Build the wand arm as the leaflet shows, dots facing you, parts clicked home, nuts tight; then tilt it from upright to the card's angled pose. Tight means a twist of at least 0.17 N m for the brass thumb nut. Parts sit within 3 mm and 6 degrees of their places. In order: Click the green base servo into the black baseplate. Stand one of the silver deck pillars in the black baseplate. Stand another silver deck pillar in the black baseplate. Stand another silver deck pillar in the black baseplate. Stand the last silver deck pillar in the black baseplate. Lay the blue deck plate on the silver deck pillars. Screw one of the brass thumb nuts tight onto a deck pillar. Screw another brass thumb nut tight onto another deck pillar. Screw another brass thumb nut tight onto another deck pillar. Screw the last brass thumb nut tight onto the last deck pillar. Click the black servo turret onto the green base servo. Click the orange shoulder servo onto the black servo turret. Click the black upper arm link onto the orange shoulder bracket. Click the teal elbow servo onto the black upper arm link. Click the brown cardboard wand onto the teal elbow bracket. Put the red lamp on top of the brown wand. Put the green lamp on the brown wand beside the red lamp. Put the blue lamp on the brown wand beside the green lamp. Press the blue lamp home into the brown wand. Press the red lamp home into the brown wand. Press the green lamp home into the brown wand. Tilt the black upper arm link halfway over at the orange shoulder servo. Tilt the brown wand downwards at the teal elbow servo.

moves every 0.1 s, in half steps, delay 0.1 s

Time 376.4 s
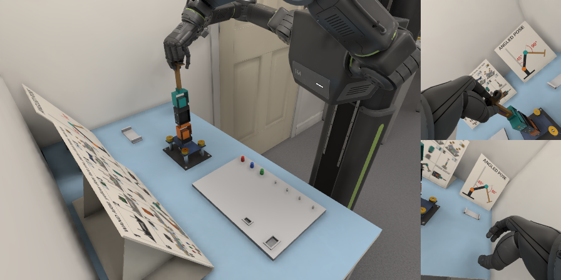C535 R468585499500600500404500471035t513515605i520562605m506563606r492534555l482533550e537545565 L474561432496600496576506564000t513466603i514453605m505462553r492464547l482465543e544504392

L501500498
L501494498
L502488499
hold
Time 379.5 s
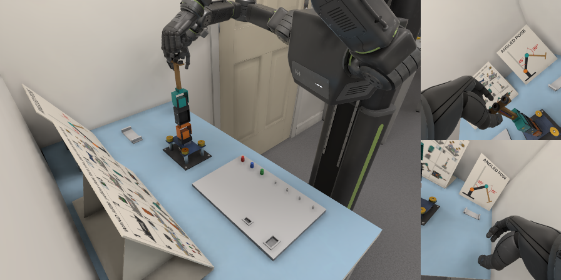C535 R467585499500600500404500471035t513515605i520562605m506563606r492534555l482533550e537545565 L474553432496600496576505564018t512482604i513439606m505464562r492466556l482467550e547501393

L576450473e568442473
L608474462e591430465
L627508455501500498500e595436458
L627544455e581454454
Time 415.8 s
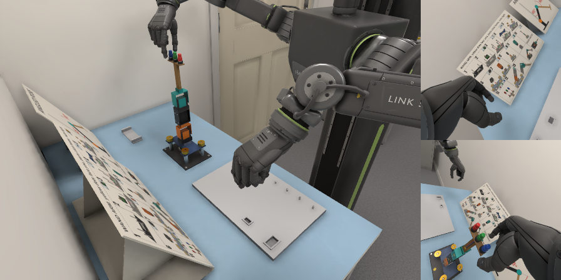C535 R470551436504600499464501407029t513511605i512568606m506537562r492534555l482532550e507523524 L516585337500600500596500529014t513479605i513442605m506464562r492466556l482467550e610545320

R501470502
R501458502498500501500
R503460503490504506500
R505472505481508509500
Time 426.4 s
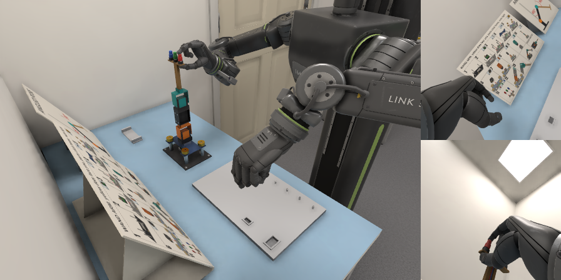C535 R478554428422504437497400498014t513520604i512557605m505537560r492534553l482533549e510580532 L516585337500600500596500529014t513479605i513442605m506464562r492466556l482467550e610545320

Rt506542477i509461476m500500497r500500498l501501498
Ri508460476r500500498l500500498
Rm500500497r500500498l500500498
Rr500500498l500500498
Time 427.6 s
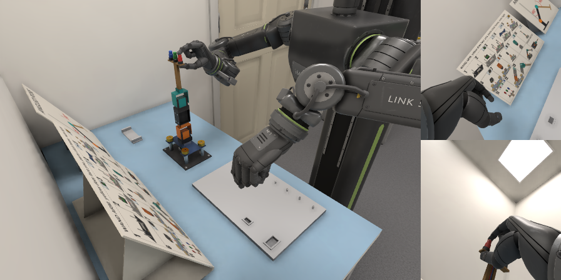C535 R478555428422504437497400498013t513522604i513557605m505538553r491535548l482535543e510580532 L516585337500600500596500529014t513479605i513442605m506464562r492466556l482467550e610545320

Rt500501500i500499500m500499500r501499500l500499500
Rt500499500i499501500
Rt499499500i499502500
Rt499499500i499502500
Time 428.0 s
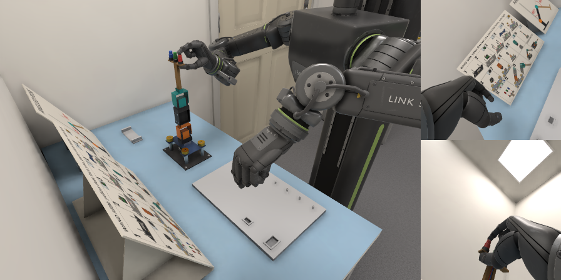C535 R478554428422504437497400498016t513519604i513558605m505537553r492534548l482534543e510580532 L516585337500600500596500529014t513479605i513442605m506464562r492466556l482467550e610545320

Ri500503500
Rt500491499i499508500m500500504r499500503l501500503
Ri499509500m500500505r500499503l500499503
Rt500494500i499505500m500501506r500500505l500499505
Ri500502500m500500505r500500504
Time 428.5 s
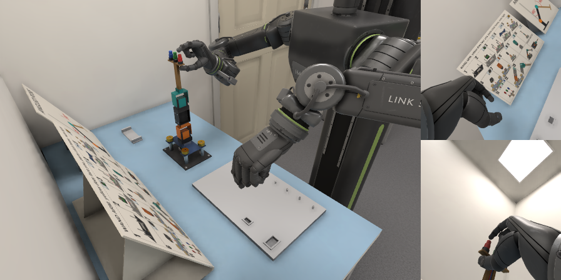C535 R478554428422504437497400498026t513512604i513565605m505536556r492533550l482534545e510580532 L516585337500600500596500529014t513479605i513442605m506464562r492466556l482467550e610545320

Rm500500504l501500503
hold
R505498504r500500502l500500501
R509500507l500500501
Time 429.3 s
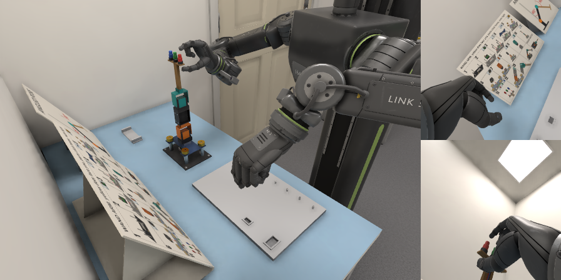C535 R480555429422504437497400498029t513510604i513567605m505537562r492533555l482533550e511580533 L516585337500600500596500529014t513479605i513442605m506464562r492466556l482467550e610545320

R485492525519500476500
R474492526523500471500
R476494520520500474500
R481498509e498466514
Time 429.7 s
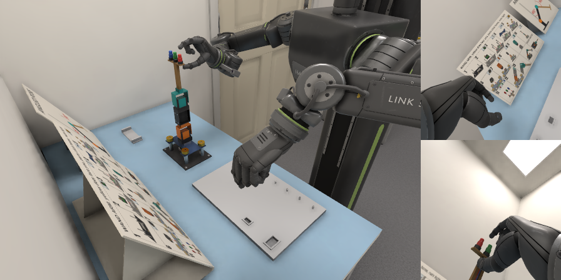C535 R479554433423517438487401490029t513510604i513567605m505537562r492533555l482533550e512576538 L516585337500600500596500529014t513479605i513442605m506464562r492466556l482467550e610545320

R487500501e495482503
hold
hold
hold
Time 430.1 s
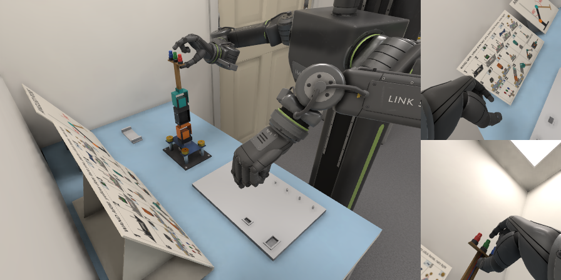C535 R476555434425525439480403484029t513510604i513567605m505537562r492533555l482533550e512572540 L516585337500600500596500529014t513479605i513442605m506464562r492466556l482467550e610545320

hold
R502502501502500501500
R502508501
R502516501
R502522501
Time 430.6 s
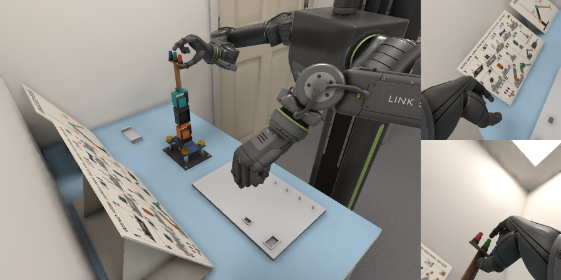C535 R476555433425526439480403483029t513510604i513567605m505537562r492533555l482533550e512572540 L516585337500600500596500529014t513479605i513442605m506464562r492466556l482467550e610545320

R502526501
R502530501
R500528500i500495500
R499524502i500490500
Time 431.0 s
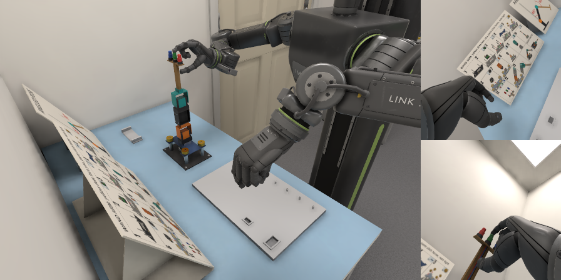C535 R476559433425525439481403484034t513510604i512577605m505537562r492533555l482533550e513574540 L516585337500600500596500529014t513479605i513442605m506464562r492466556l482467550e610545320

R499518502i501485501
Ri501480501
Ri502476501
Ri502472500
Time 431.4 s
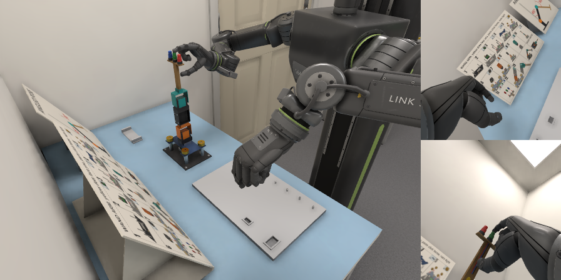C535 R476560433425525439481403484037t513510604i512583604m505537562r492533555l482533550e513575540 L516585337500600500596500529014t513479605i513442605m506464562r492466556l482467550e610545320

Ri502469500
Ri502467499
Ri503465498
Ri503463496
Ri504462495
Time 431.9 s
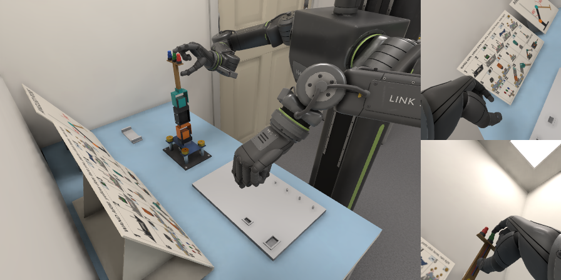C535 R477560434425524439482403484036t513510604i512580604m505537562r492533555l482533550e513575540 L516585337500600500596500529014t513479605i513442605m506464562r492466556l482467550e610545320

Ri504460494
R496514499i504460493
Ri504460493
hold
hold
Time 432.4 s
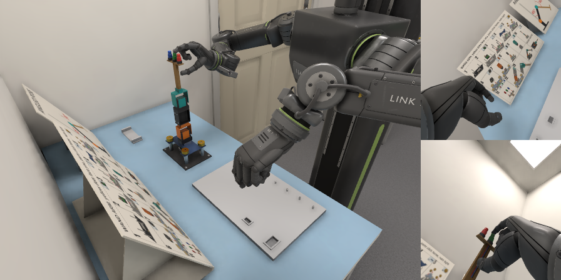C535 R477560433424524439482403484034t512511604i512578605m505537562r492533555l482533550e513575540 L516585337500600500596500529014t513479605i513442605m506464562r492466556l482467550e610545320

hold
R496498501
R496480499
R498466501i502462493
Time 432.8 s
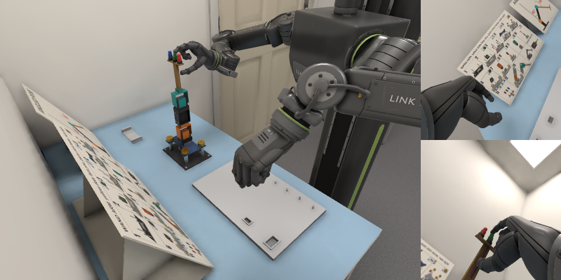C535 R477559434424524439482403484033t512511604i514575605m505537562r492533555l482533550e513575540 L516585337500600500596500529014t513479605i513442605m506464562r492466556l482467550e610545320

R501464504
R512468516e502472515
R520476531
R523486550i501488496
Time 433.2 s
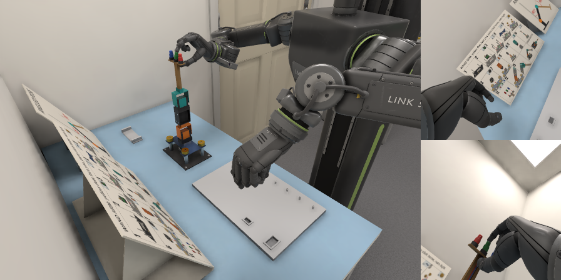C535 R477553434425526439480403483021t512511604i514551602m505537562r492533555l482533550e512572540 L516585337500600500596500529014t513479605i513442605m506464562r492466556l482467550e610545320

R518498561i499499500
R511502549i497520506
Ri498523506
R501500511i499519503
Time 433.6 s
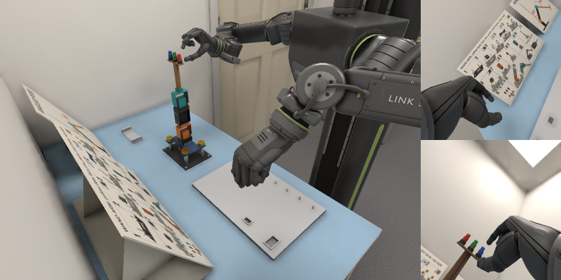C535 R479552443425526439480403483022t512511604i513553604m505537562r492533555l482533550e518568548 L516585337500600500596500529014t513479605i513442605m506464562r492466556l482467550e610545320

hold
hold
hold
hold
hold
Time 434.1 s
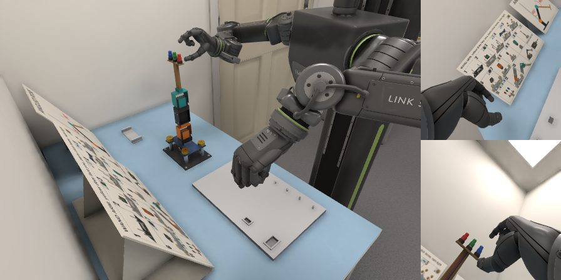C535 R479552443425526439480403483029t512510604i513567605m505537562r492533555l482533550e519568549 L516585337500600500596500529014t513479605i513442605m506464562r492466556l482467550e610545320

R501502502
hold
hold
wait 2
R506494493500502500500
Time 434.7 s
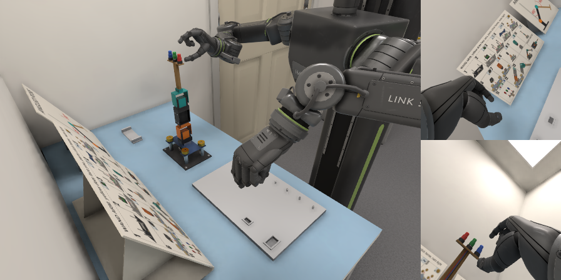C535 R479553443425526439480403483029t512510604i513567605m505537562r492533555l482533550e519568550 L516585337500600500596500529014t513479605i513442605m506464562r492466556l482467550e610545320

R511492484
R513494477
R514500473
R511508482498500499500
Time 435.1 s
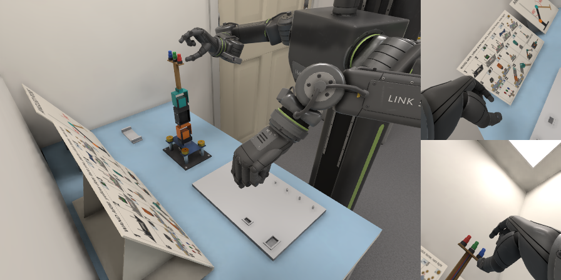C535 R480552441424526440480403483029t512510604i513567605m505537562r492533555l482533550e517569547 L516585337500600500596500529014t513479605i513442605m506464562r492466556l482467550e610545320

R509514490
hold
R502506501
hold
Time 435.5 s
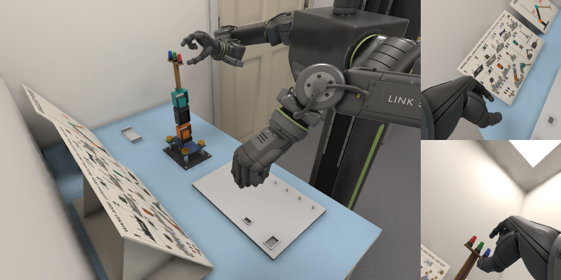C535 R481554439424526440480403484029t512510604i513567605m505537562r492533555l482533550e515571545 L516585337500600500596500529014t513479605i513442605m506464562r492466556l482467550e610545320

hold
hold
R480502484e485496486
R461504468
R461504468502498501500
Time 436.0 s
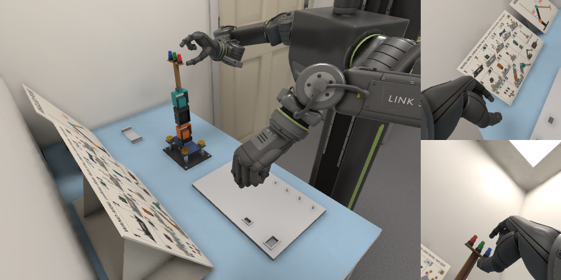C535 R480554438425526440480403484029t512510604i513567605m505537562r492533555l482533550e515571544 L516585337500600500596500529014t513479605i513442605m506464562r492466556l482467550e610545320

R476504481
R493500494
hold
hold
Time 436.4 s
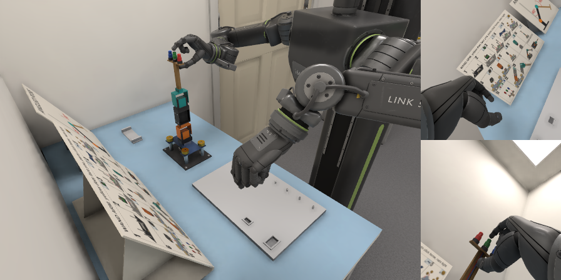C535 R476555434425526439480404483029t512510604i513567605m505537562r492533555l482533550e512571540 L516585337500600500596500529014t513479605i513442605m506464562r492466556l482467550e610545320

hold
R499502502498502499500
R499504502
R501512502
R501520502
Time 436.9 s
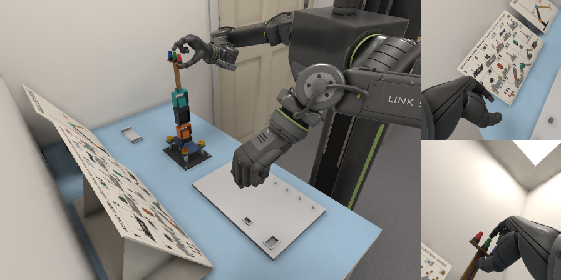C535 R475555434425526440480403484029t512510604i513567605m505537562r492533555l482533550e512572540 L516585337500600500596500529014t513479605i513442605m506464562r492466556l482467550e610545320

R502526501
R502530501
R502530501
R500528500500500500500i500491501
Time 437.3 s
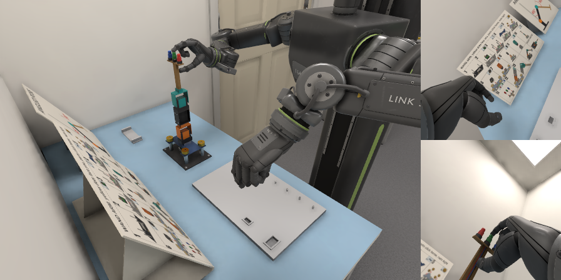C535 R476558434424526440480403484033t512510604i512575605m505537562r492533555l482533550e513574540 L516585337500600500596500529014t513479605i513442605m506464562r492466556l482467550e610545320

R500522500i501486501
Ri501480501
Ri502475501
Ri502472500
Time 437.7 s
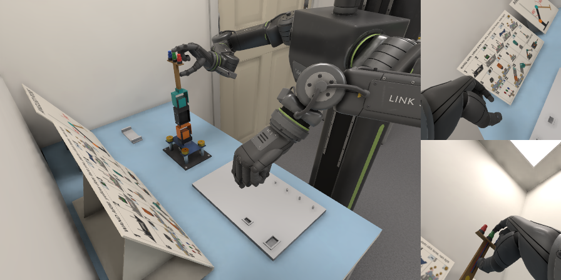C535 R476561434424524440481403485038t513510604i512584604m505537562r492533555l482533550e513576540 L516585337500600500596500529014t513479605i513442605m506464562r492466556l482467550e610545320

Ri502469500
Ri503466499
Ri503464498
Ri504462496
Ri504460495
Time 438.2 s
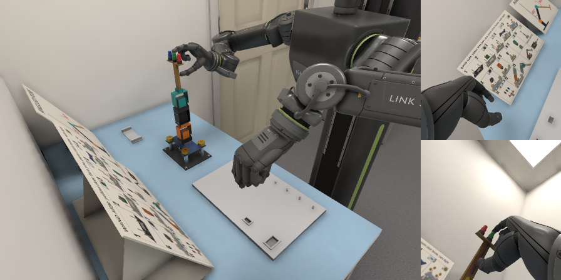C535 R476560434424524439481403485036t513510604i512581604m505537562r492533555l482533550e513576540 L516585337500600500596500529014t513479605i513442605m506464562r492466556l482467550e610545320

Ri504459494
Ri503459493
Ri503459493
hold
hold
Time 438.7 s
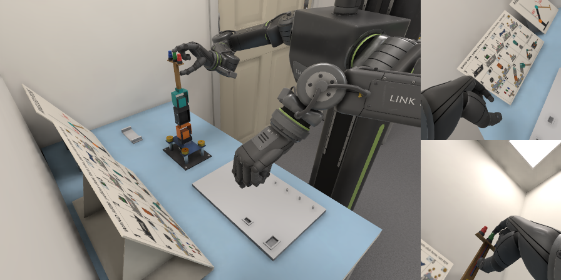C535 R476560434424524439482403485035t512511604i510579604m505537562r492533555l482533550e513575540 L516585337500600500596500529014t513479605i513442605m506464562r492466556l482467550e610545320

hold
R496496501
R496478501
R498464501
R501464504i505467493e493472504
R512468516
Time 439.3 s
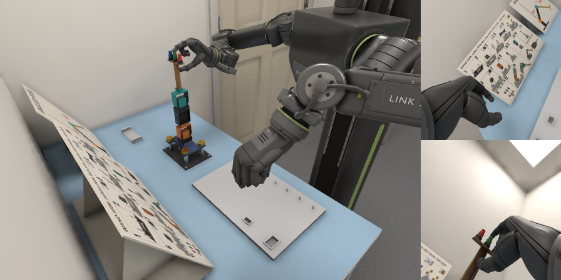C535 R476556434424524440481403485028t512511604i511565605m505537562r492533555l482533550e513574540 L516585337500600500596500529014t513479605i513442605m506464562r492466556l482467550e610545320

R522474531i504481494
R525486551i503488496
R520494562i499513505
R511502549i497523506
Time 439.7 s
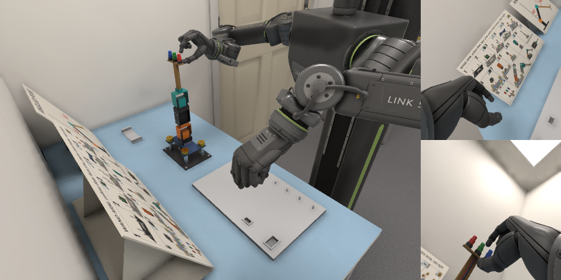C535 R478552438424526440480403484016t512511604i516541599m505537562r492533555l482533550e514570544 L516585337500600500596500529014t513479605i513442605m506464562r492466556l482467550e610545320

Ri497522505
R501502511i498513501
hold
hold
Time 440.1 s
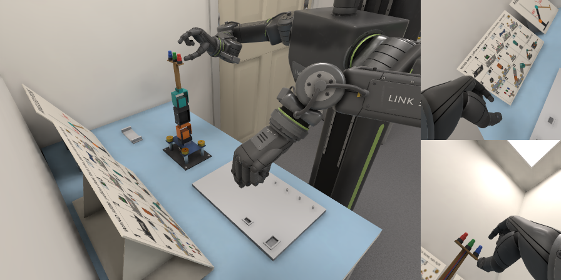C535 R479552444425526440480403484028t512511604i513565605m505537562r492533555l482533550e519568550 L516585337500600500596500529014t513479605i513442605m506464562r492466556l482467550e610545320

hold
R507504491503500497500
R512514479507500491500
R518544464510500486500
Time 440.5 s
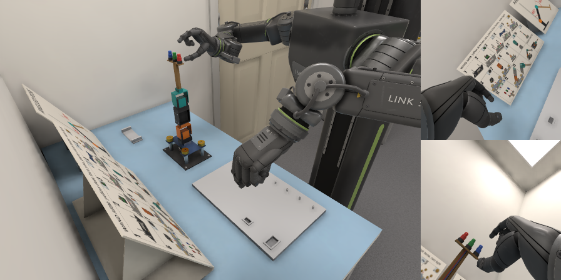C535 R479553443425527440479404484029t512510604i513567605m505537562r492533555l482533550e519568550 L516585337500600500596500529014t513479605i513442605m506464562r492466556l482467550e610545320

R525574455513500485500e474530459
R526598453515500483500e477540456
R525608455515500483500e481546455
R521614460516500482500e489550459
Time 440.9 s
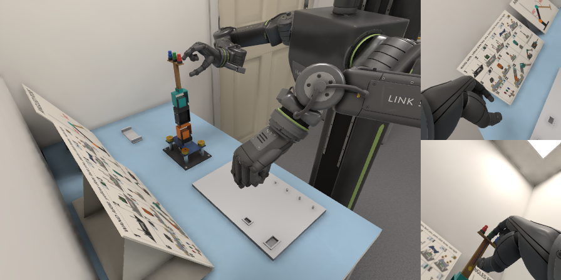C535 R482565436427537442471407477029t512510604i513567605m505537562r492533555l482533550e515572544 L516585337500600500596500529014t513479605i513442605m506464562r492466556l482467550e610545320

R520616466516498482500e496550462
R516618471516498482500e500548469
R515618477516498482500e503542474
R511602484513500483500
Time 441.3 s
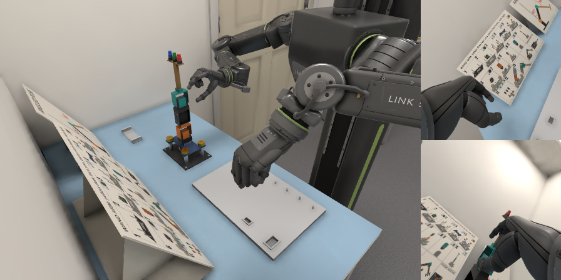C535 R485584430432549445462413469029t512510604i513567605m505537562r492533555l482533550e514580538 L516585337500600500596500529014t513479605i513442605m506464562r492466556l482467550e610545320

R507582491510500486500
R505556497507500490500
R502536501
R502520501
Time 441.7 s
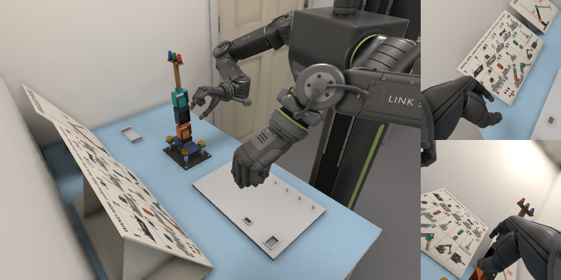C535 R486598429436557448456418465029t512510604i513567605m505537562r492533555l482533550e515586535 L516585337500600500596500529014t513479605i513442605m506464562r492466556l482467550e610545320

hold
hold
hold
hold
R491498516
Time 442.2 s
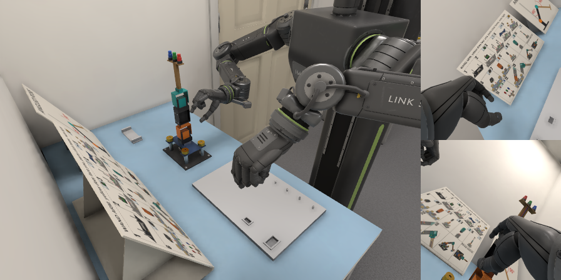C535 R486600428436557449455418464029t512510604i513567605m505537562r492533555l482533550e515587535 L516585337500600500596500529014t513479605i513442605m506464562r492466556l482467550e610545320

R480498528
R474498534
R476496533
R479496530e506476524
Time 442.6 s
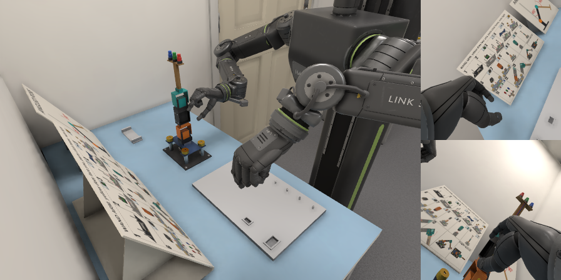C535 R483599432436557449455418464029t512510604i513567605m505537562r492533555l482533550e516585538 L516585337500600500596500529014t513479605i513442605m506464562r492466556l482467550e610545320

R482496528
R479498530
R477500531i498501500
R477502531
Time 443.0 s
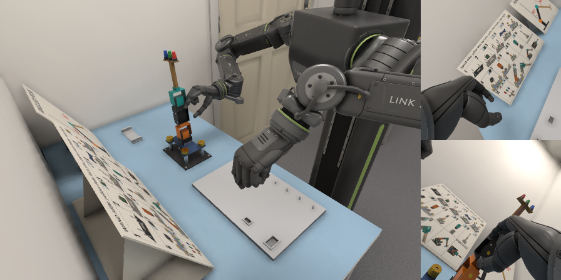C535 R480599436436557448455418464029t512510604i514567605m505537562r492533555l482533550e518582542 L516585337500600500596500529014t513479605i513442605m506464562r492466556l482467550e610545320

R477502531
R479504529
R479506530i498501500
R479510530
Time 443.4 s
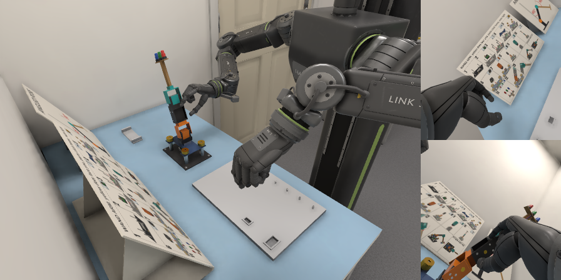C535 R477600440437557448455418464029t512510604i513567605m505537562r492533555l482533550e520580546 L516585337500600500596500529014t513479605i513442605m506464562r492466556l482467550e610545320

R479510530502502501500
R480512528i498502500
R480514528
R483514524i498501500
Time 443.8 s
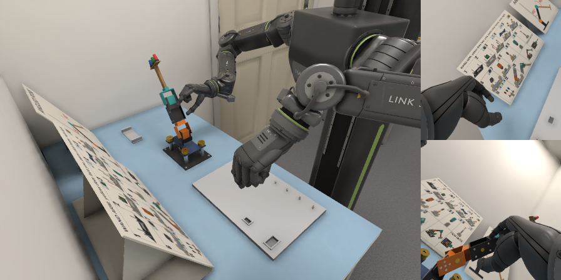C535 R474601444436558449456418463030t512510604i513568605m505537562r492533555l482533550e522578548 L516585337500600500596500529014t513479605i513442605m506464562r492466556l482467550e610545320

R486512521
R489510516
R493506510
R496504507i499499500
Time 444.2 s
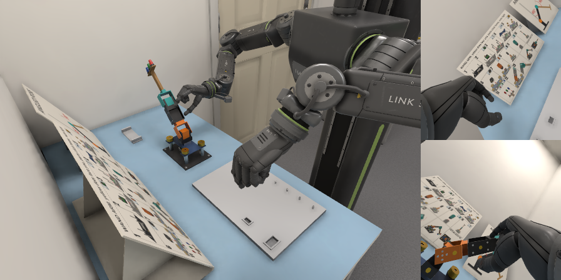C535 R471603447436558449456418463030t512510604i512569605m505537562r492533555l482533550e523578550 L516585337500600500596500529014t513479605i513442605m506464562r492466556l482467550e610545320

R499500504498500499500
R502496499
R505490495
Ri500499500
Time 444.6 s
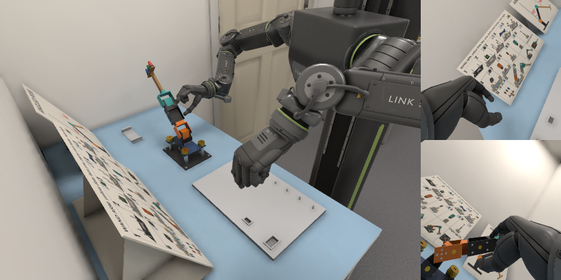C535 R471603447436558449456418463030t512510604i512568605m505537562r492533555l482533550e523578550 L516585337500600500596500529014t513479605i513442605m506464562r492466556l482467550e610545320

R505492497
R504496499
Ri501500500
hold
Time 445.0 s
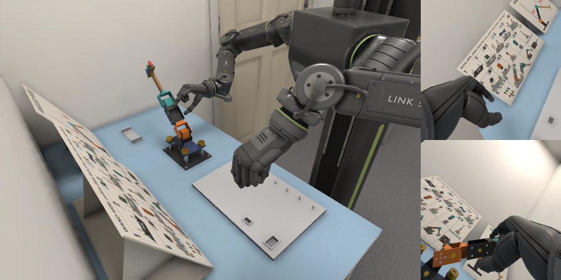C535 R472602447436558449455418464029t512510604i512568605m505537562r492533555l482533550e523578550 L516585337500600500596500529014t513479605i513442605m506464562r492466556l482467550e610545320

hold
R489470511
R475440522
R462416531e504446524
R459408534e506442524
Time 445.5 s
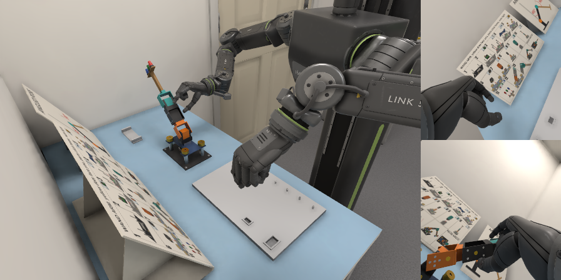C535 R470599448436558449455418464029t512510604i513568605m505537562r492533555l482533550e523576551 L516585337500600500596500529014t513479605i513442605m506464562r492466556l482467550e610545320

R459406534e508446523
R459406536e511448522
R459412543
R457424550
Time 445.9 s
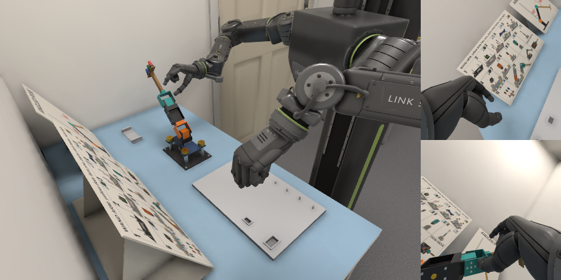C535 R463584453436558449455418464029t512510604i513568605m505537562r492533555l482533550e525567555 L516585337500600500596500529014t513479605i513442605m506464562r492466556l482467550e610545320

R461446551
R466472547
R470498541
R471516538
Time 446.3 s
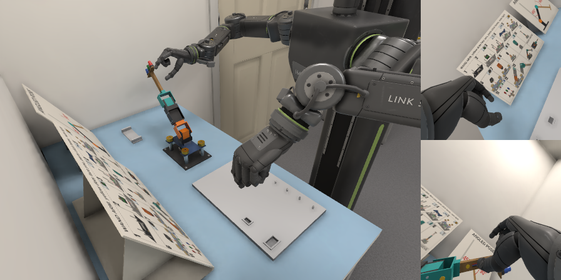C535 R456574461436558449455418464029t512510604i513568605m505537562r492533555l482533550e528561559 L516585337500600500596500529014t513479605i513442605m506464562r492466556l482467550e610545320

R471530538
R470540539
R470546539
R473552538
